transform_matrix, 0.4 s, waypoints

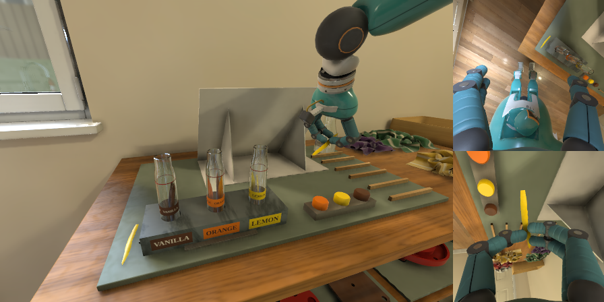R 288 -545 156, 5 -48 -88, 95 -25 19, 1, tips 0 -11 129, 12 7 130, -12 8 130. L 439 -22 428, 1 0 -100, 0 -100 0, 126, tips 0 75 145, 12 -74 147, -12 -74 147. Base. Head -46 21. Camera 173 -67 293, 65 -67 -36, -72 -70 0
right matrix: 0.308 0.950 0.046 0.288 0.842 -0.249 -0.478 -0.545 -0.443 0.186 -0.877 0.156; gripper: 0.001; thumb: 0.000 -0.011 0.129; index: 0.012 0.007 0.130; middle: -0.012 0.008 0.130
left matrix: 1.000 0.001 0.006 0.439 0.001 -1.000 0.002 -0.022 0.006 -0.002 -1.000 0.428; gripper: 0.126; thumb: 0.000 0.075 0.145; index: 0.012 -0.074 0.147; middle: -0.012 -0.074 0.147
base: 0.000 0.000 0.000
head: -0.799 0.368

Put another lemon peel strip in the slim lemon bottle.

right matrix: 0.145 0.988 0.047 0.331 0.609 -0.052 -0.792 -0.452 -0.780 0.143 -0.609 0.224; thumb: 0.000 -0.009 0.128; index: 0.012 0.005 0.129; middle: -0.012 0.006 0.129
left matrix: 1.000 0.000 0.006 0.440 0.000 -1.000 0.001 -0.022 0.006 -0.001 -1.000 0.428
head: -0.797 0.366
